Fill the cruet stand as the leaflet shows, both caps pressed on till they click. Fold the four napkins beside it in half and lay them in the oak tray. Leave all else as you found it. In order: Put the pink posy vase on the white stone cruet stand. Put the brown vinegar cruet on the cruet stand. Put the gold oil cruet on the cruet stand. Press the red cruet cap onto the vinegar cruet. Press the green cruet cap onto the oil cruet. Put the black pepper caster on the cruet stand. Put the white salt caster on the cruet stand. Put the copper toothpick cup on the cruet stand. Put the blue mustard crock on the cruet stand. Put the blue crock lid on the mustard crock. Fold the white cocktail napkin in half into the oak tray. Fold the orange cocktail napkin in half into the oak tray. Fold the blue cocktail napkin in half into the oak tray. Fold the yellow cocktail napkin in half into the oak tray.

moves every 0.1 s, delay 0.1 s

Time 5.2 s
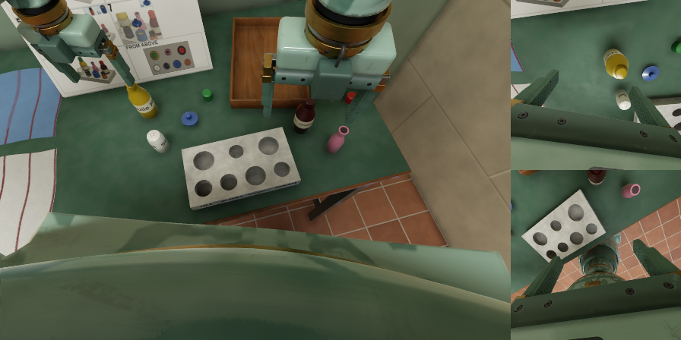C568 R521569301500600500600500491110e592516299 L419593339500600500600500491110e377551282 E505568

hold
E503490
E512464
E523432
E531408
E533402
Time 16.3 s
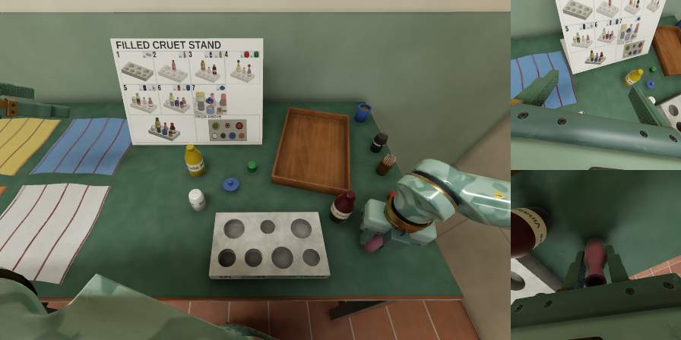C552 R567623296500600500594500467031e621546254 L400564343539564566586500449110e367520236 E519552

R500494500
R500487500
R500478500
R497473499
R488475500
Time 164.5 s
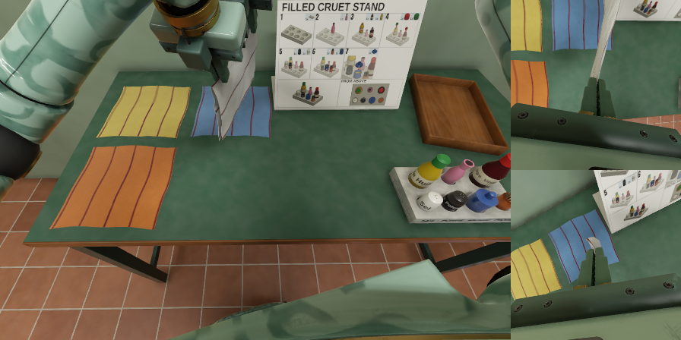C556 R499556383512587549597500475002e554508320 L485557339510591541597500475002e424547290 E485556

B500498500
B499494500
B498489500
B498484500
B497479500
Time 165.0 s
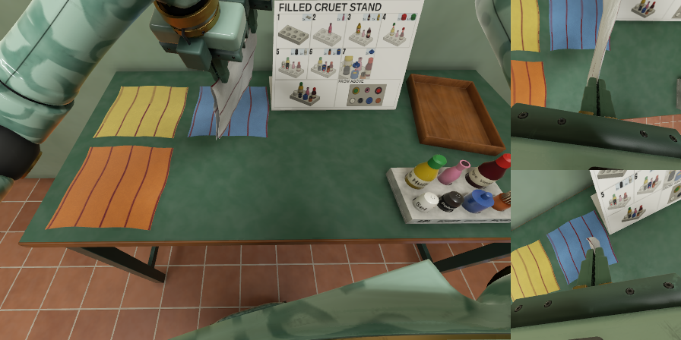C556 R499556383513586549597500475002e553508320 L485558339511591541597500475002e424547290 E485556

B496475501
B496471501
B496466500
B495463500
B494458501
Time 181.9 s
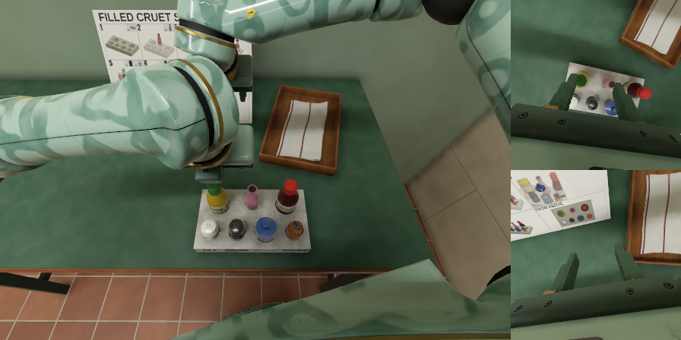C556 R486580355500586550600500500056e558517323 L485580309500591542600500500056e418548287 E485556

B510552501
B511557500
B511560500
B511562501
B512565501
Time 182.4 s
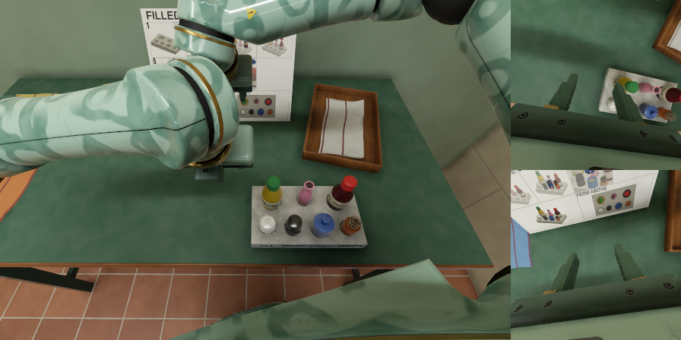C556 R486580355500586550600500500056e559517323 L485580309500591542600500500056e419548287 E485556

B512566501
B512568501
B513570501
B513572500
B513572500
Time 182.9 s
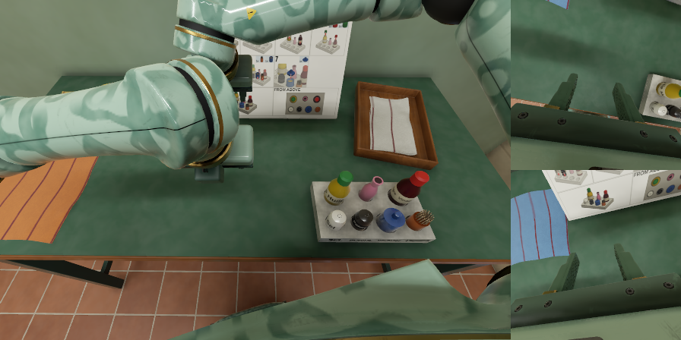C556 R485580355500586550600500500056e559517323 L485580309500591542600500500056e419548287 E485556

B513572501
L501499499 B513571501
B513570501
B513569501
B513569501
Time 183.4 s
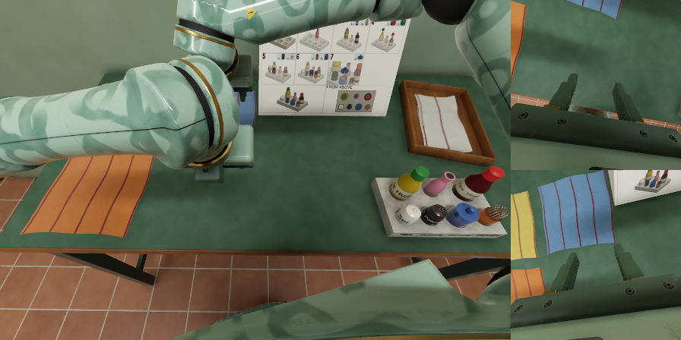C556 R485580355500586550600500500056e555517322 L485580309500591542600500500056e415548287 E485556

B512567501
B512566500
B511563500
B511559501
B510556501
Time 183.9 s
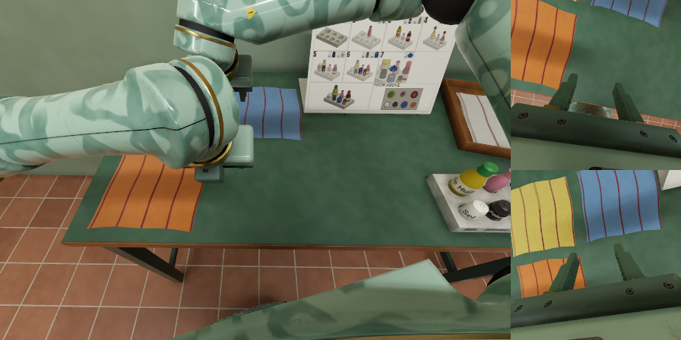C556 R486580355500586550600500500056e559517323 L485580309500591542600500500056e419548287 E485556

B510553500
B509549501
B509547501
B508543500
B507537500
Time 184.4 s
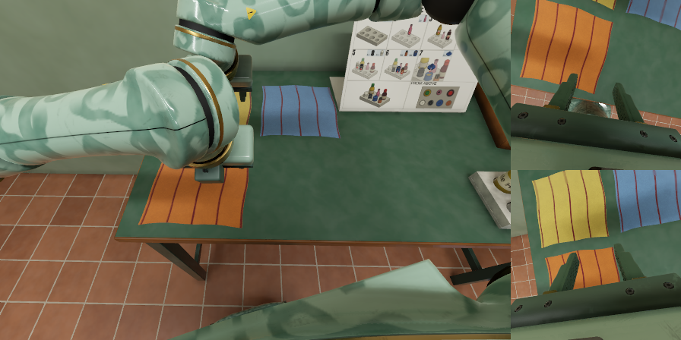C556 R486580355500586550600500500056e558517323 L485580309500591542600500500056e418548287 E485556

B506533501
B505529500
B504523500
B503518500
B502513500
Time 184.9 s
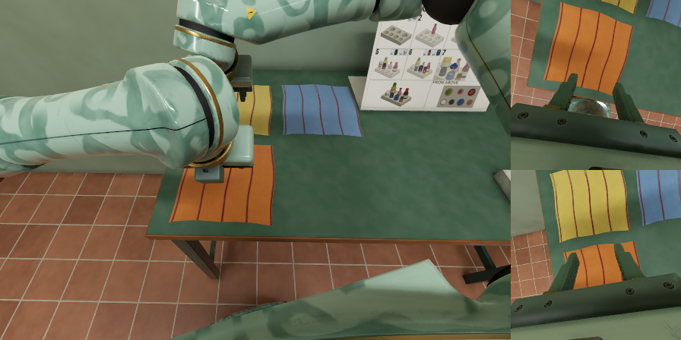C556 R486580355500586550600500500056e557517322 L486580309500591542600500500056e417548287 E485556

B502508500
hold
hold
hold
hold
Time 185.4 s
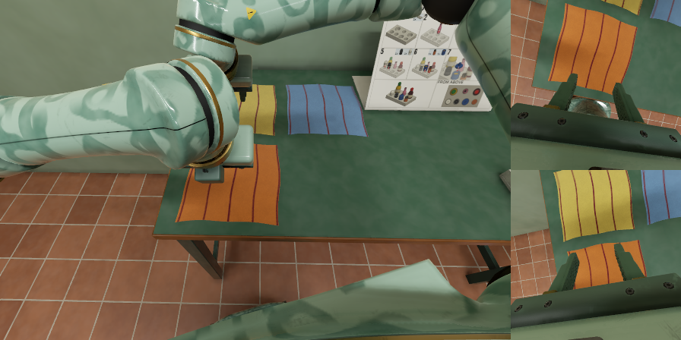C556 R486580355500586550600500500056e555517322 L485580308500591542600500500056e415548287 E485556

hold
hold
hold
R501507500 L500508500
R501517501 L499518501
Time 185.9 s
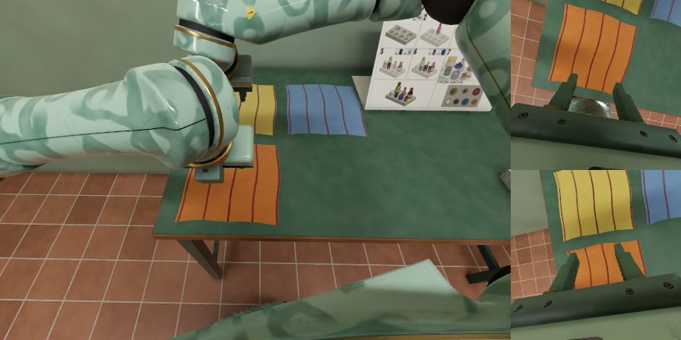C556 R485580355500586550600500500056e555517322 L485580309500591542600500500056e415548287 E485556

R501528502500501500500 L498528502500501500500
R502535502 L498536502e499541486
R502538502 L498540502e500546482
R502538502500501500500 L498540503e499543480
R502537502 L498539503501501500500
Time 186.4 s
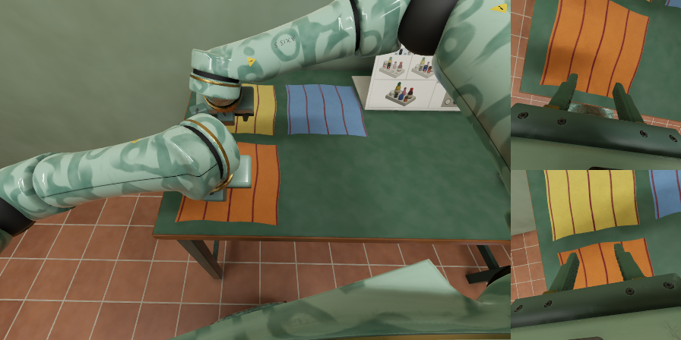C556 R487600357501587550600500498056e553529324 L484601310500591542600500499056e415570279 E485556

R501536501 L498537502
R501530501 L499531501500501500500
R501525500 L499525500
R501521499 L500522499
R500519499 L500520499
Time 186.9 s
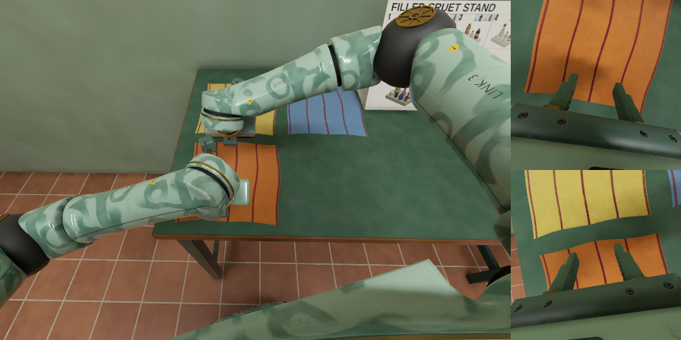C556 R487616358502587550600500498056e551538324 L483617311501591542600500497056e414580272 E485556

R500515499 L500514500
R500510500 L501509499
L501505499
R500501499
hold
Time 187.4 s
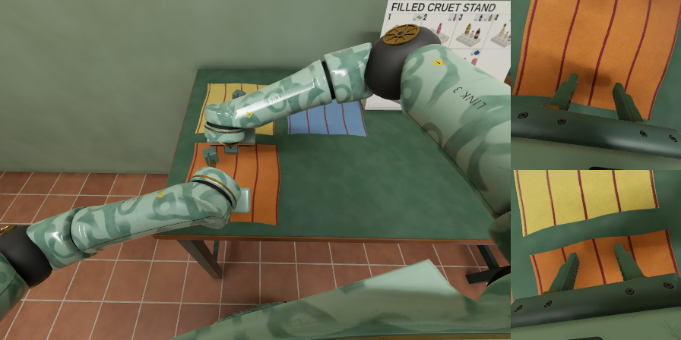C556 R487622358501586550600500498056e550543323 L484623311501591542600500497056e414584269 E485556

hold
R500501500 L500501500
R500502500 L500503500
R501505499 L500505499
R501507499 L500506499
R500507499 L500507499
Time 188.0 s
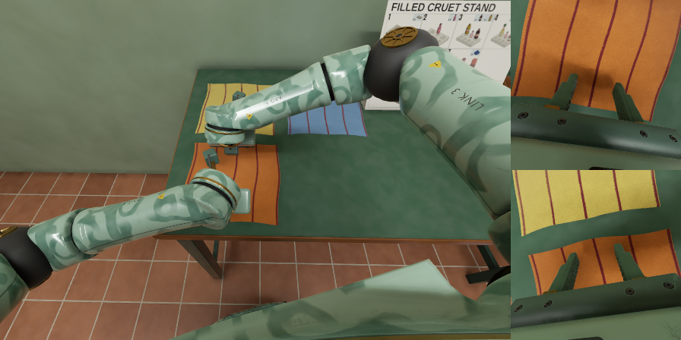C556 R487623358501586550600500498056e550544323 L484624311501591542600500497056e414584268 E485556

R500506499 L500507499
R500505499 L500506499
R500504499 L500504500
hold
hold
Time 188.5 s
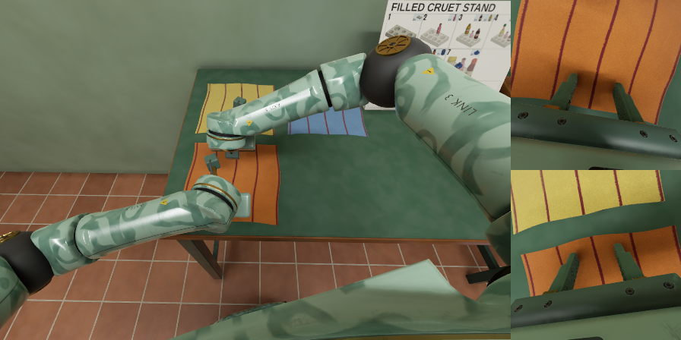C556 R487627358501586550600500498056e549546323 L484628311501591542600500497056e414586267 E485556

R500501499499500500493 L500501500500500500492
hold
hold
R500501500
R500501500500500500495 L500501499500500500496
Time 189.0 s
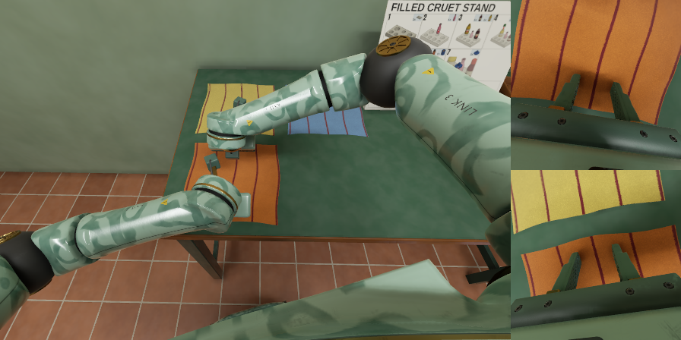C556 R487627357501587550600500498049e550546323 L484628311501591542600501498048e415586267 E485556

hold
hold
hold
R500501500500500500494 L500501500500500499494
hold
hold
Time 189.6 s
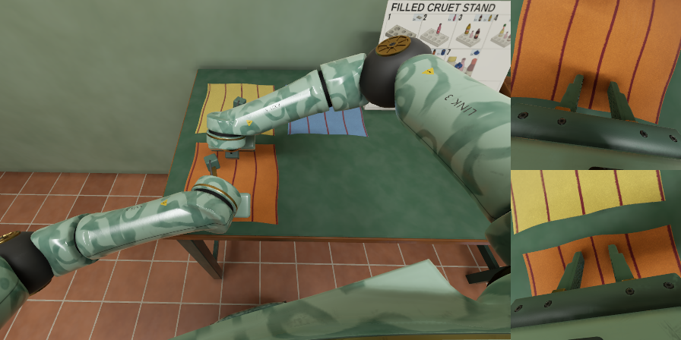C556 R487627358501586550600500498039e549546323 L483628311501590543600500498039e414586267 E485556

hold
R500501499500500500495 L501501499499500500495
hold
hold
hold
R501501500499500500495 L501501500500500500495
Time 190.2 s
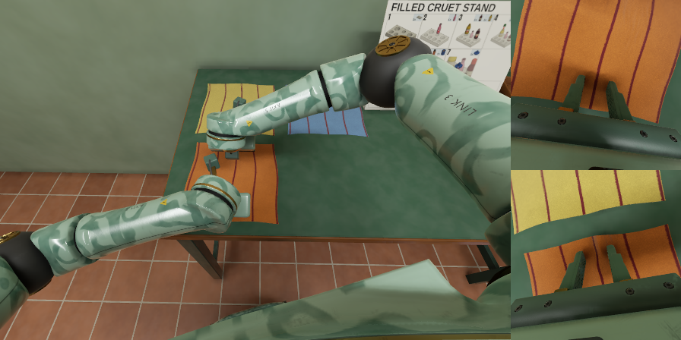C556 R487627357501586551600500498035e549546323 L483628311501591542600500498034e414586267 E485556

hold
R500501500
hold
R500501500500500500494 L500501499500500499494
hold
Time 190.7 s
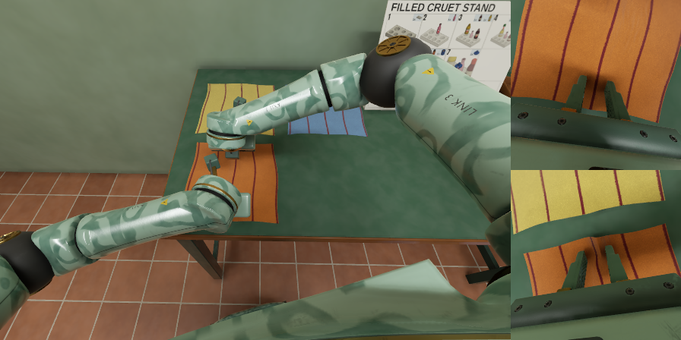C556 R487627358501587550600500497025e550546323 L483628311500591542600500498024e415586267 E485556

hold
hold
R500501500500500500493 L501501499499501500494
hold
L500501500500500500500
hold
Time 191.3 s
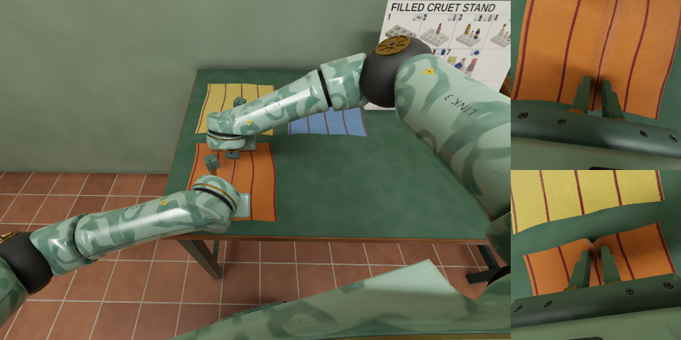C556 R487627357502587550600500497018e549546323 L483628311501590543600500497018e414586267 E485556

R500501500500500500496 L500501499500500500495
hold
hold
hold
R499501500500500501493 L500501499499500500493
R499501500500500501493 L500501499499500500493
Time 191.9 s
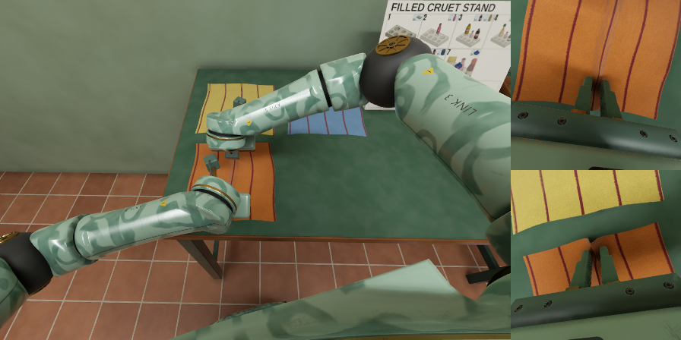C556 R487627357502586550600500497006e549546323 L483628311501590543600500497004e414586267 E485556

L500501500500500500495
R500501500500500500495
hold
hold
hold
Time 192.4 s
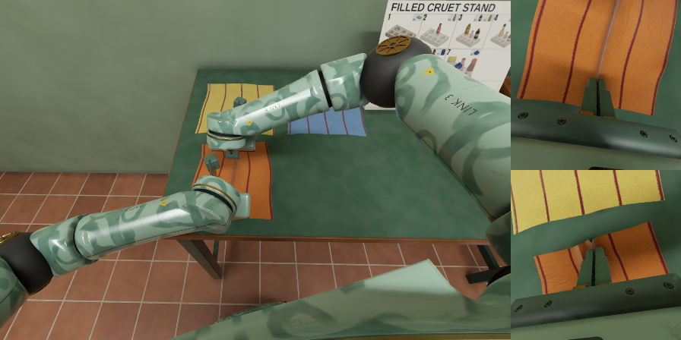C556 R487627357501586550600500497002e550546323 L483628311501590543600500497002e414586267 E485556

L500501499
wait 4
R500498500 L500498500
R500495500 L500495500
R500491500 L500491500
R500487499 L500488499
R500486499 L500486499
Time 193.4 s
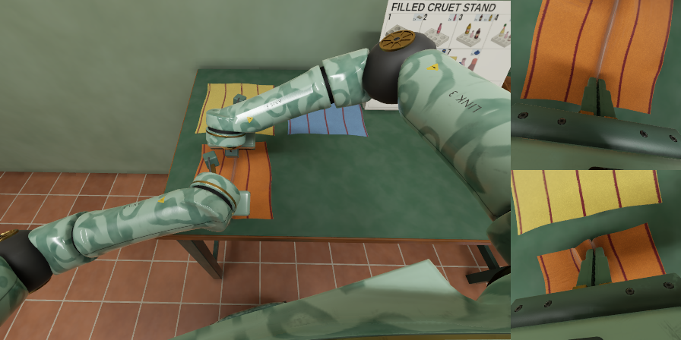C556 R487624357501586550600500497002e550544323 L483625311501590543600500497002e414585267 E485556

R501486500e504494501 L500485500
R501484500 L500484500
R500481500 L501481500
R500478500 L501478500
R500477500 L500477500
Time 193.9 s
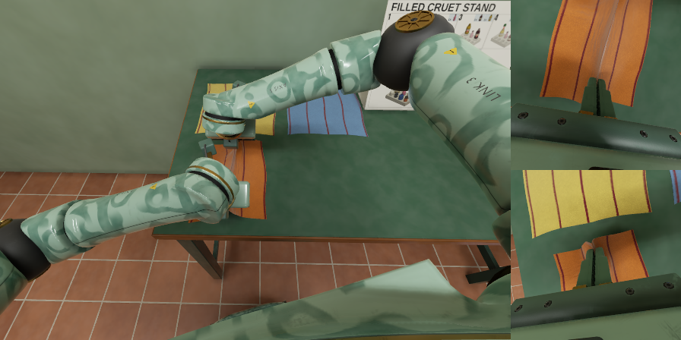C556 R487614357501586550600501497002e552539324 L484616311501590543600500497002e414582270 E485556

R500476499 L500476500
R500476500 L500476500
R500476500 L500476500
R500476500 L500476500
R500476499 L500477500
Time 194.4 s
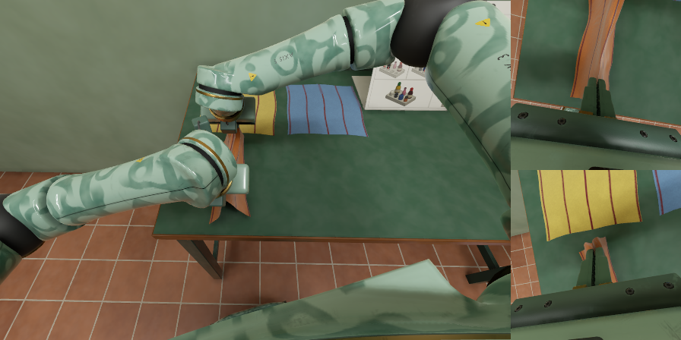C556 R487600357501587550600501497002e554529324 L483601311501590543600500497002e414572278 E485556

R500477499 L500477500
R500481500 L500481499
R500487500 L500487499
R501493500 L500493500
hold
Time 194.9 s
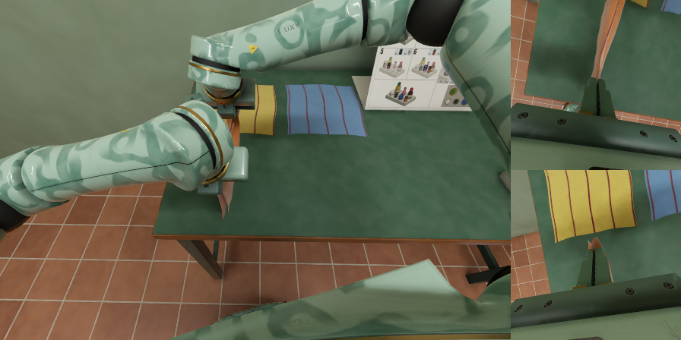C556 R487592357501587550600501497002e555524324 L483593311501590543600500497002e414564282 E485556

R500499500
hold
hold
hold
hold
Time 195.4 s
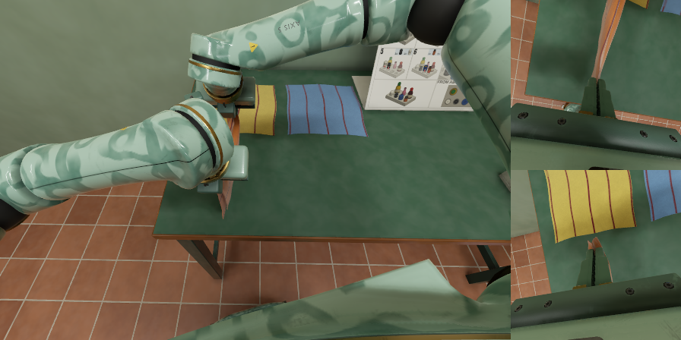C556 R487591357501587550600500497002e555523324 L483592311501590543600500497002e414563282 E485556

hold
hold
hold
hold
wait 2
R502494503500501499500 L501494504500501500500
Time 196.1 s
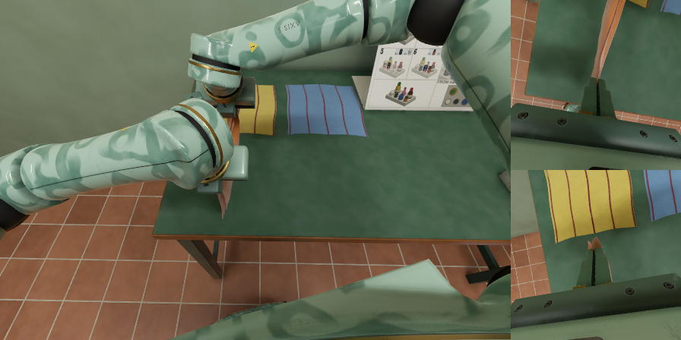C556 R487591357501587550600500497002e555523324 L483592311501590543600500497002e414563282 E485556

R504488508500502499500 L501488508500502500500e503496503
R506482513500503500500 L501481513500503500500e503493504
R508477517500504500500 L501476518500504500500e504488506
R509473520500505500500 L502474520500505500500e505486506
R509473520500505500500 L502473520500505500500e506487506
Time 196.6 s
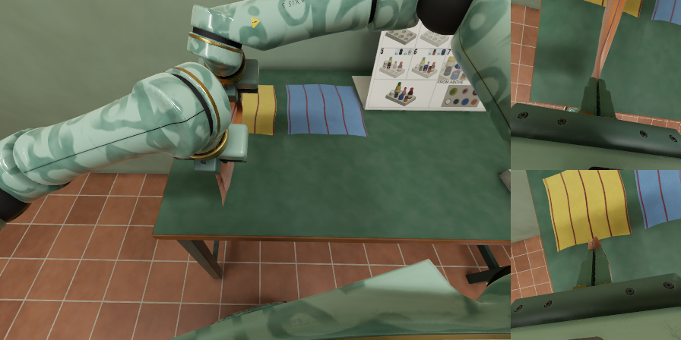C556 R490584362504587550600500493002e556519323 L484585317503591542600500493002e415560284 E485556

R509473519501505500500 L502473520500505500500
R509473519501505500500 L501474520501505500500
R509472520501505499500 L501473520501505500500
R509473519500505499500 L502472520500505500500
R509473519500505500500 L502473520500505500500e511488506
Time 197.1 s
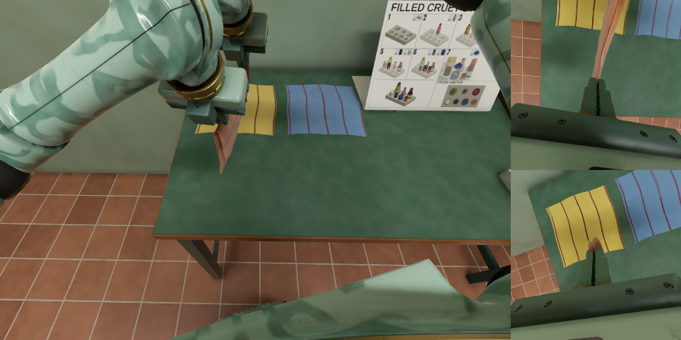C556 R495569374508587549599500483002e557512321 L485570329507591542599500483002e418552287 E485556

R509475519501505500500 L502475519501504500500e511491505
R507479515501504500500 L501479515501503500500e509491504
R504486509501503500500 L500486510501502500500
R502492504 L500493504
L500497500500501500500
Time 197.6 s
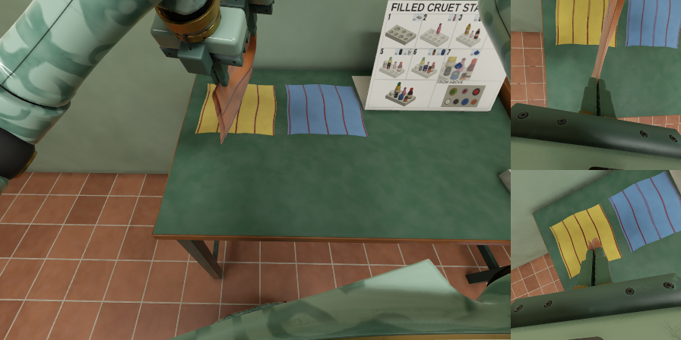C556 R499557382512586549597500475002e554508320 L485558339510591541597500476002e424546290 E485556

hold
R500500500
L500500499
B500499500
B499496500
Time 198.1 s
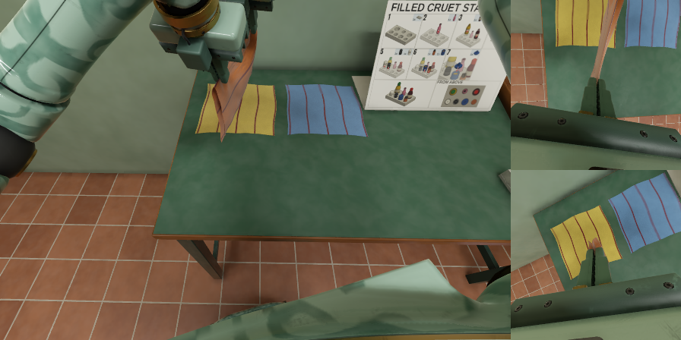C556 R499557383512586549597500475002e554508320 L485558339510591541597500475002e424546290 E485556

B499492500
R502499500500500500500 B498489500
B497486500
B497483499
L501499499 B496480499
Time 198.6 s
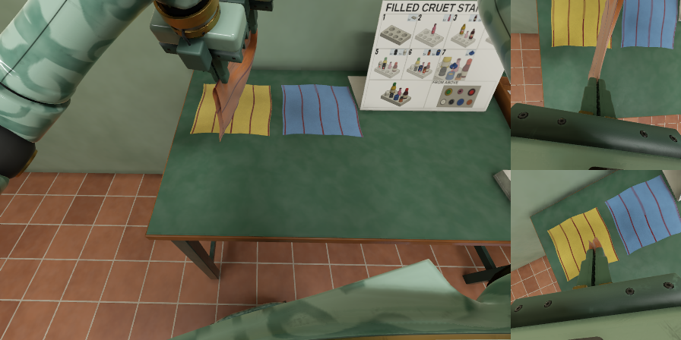C556 R499557383512587549597500475002e554508320 L485558339510591541597500475002e424546290 E485556

B496477499
B495473500
B495470500
B494468499
B493465499
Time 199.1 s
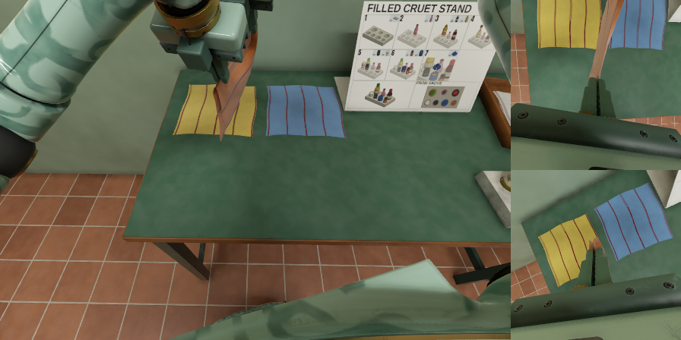C556 R499556383512586549597500475002e554508320 L485558339510591541597500475002e424546290 E485556

B493463499
B493460499
B492458499
B492455499
B492453499
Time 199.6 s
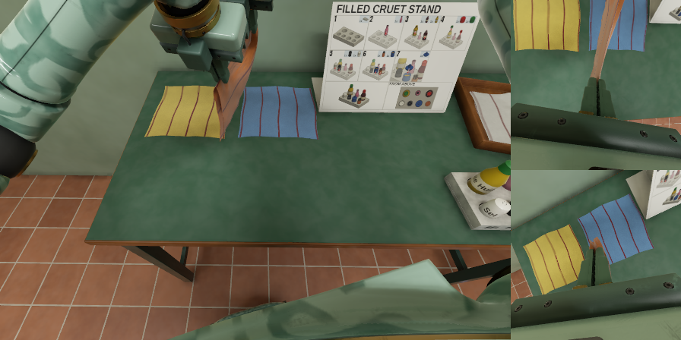C556 R499557383512586549597500475002e554508319 L485558339510591541597500475002e424546290 E485556

B491452499
B490450498
B490448498
R501499499 B491447499
B490446499
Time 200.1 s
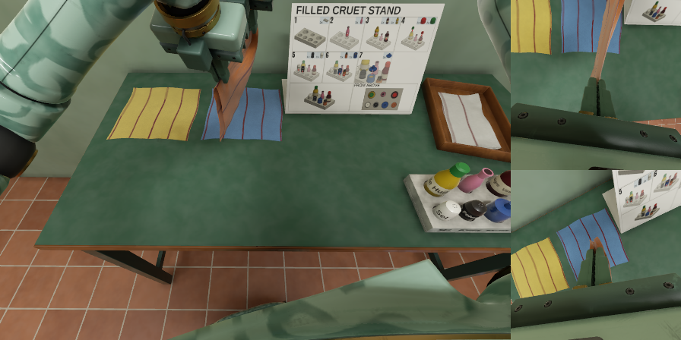C556 R499556383512586549597500475002e554508320 L485558339510591541597500475002e424546290 E485556

R500500500 B490445499
B490443499
B490443498
B489443498
B489442499
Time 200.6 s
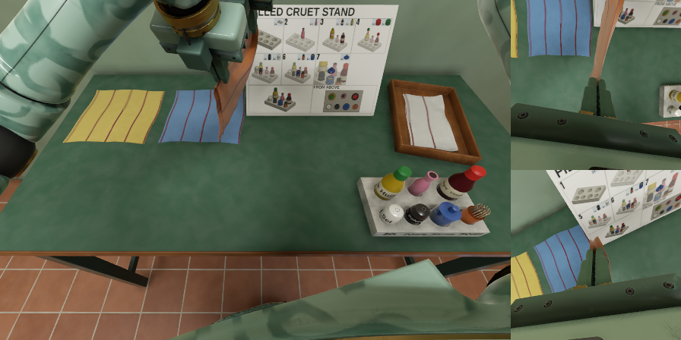C556 R499556383512586549597500475002e554508320 L485558339510591541597500475002e424546290 E485556

B489442499
B489441498
B489442498
B490443499
B490443499
